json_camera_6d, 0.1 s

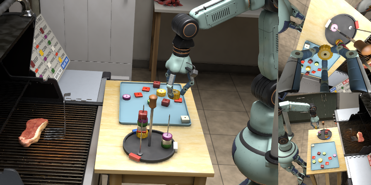R 133 -6 1459, -9 87 48, -100 -8 -3, 38, tips 0 -26 147, 23 14 147, -24 14 147. Base. Camera 1832, 6 -88 -47
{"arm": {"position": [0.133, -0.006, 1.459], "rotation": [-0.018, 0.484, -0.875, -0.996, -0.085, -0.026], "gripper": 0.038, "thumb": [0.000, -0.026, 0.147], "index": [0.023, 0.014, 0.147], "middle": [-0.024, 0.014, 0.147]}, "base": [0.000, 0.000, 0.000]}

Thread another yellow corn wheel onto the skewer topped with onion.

{"arm": {"position": [0.122, -0.002, 1.413], "rotation": [-0.044, 0.471, -0.881, -0.994, -0.108, -0.008], "gripper": 0.023, "thumb": [0.000, -0.017, 0.144], "index": [0.013, 0.006, 0.142], "middle": [-0.014, 0.009, 0.143]}, "base": [0.000, 0.000, 0.000]}
